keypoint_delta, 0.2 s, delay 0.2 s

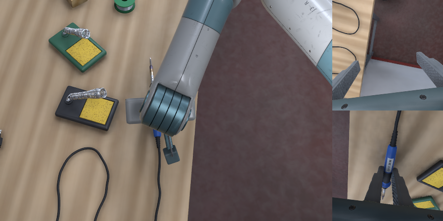R 30 893 465, -3 88 47, -100 1 -9, 18. L -109 651 -1, 0 100 0, 25 0 -97, 128. Camera 1778, 5 89 46, 100 -6 0

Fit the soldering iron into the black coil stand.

R526403493479516464519520454 L501500500499500500499499500
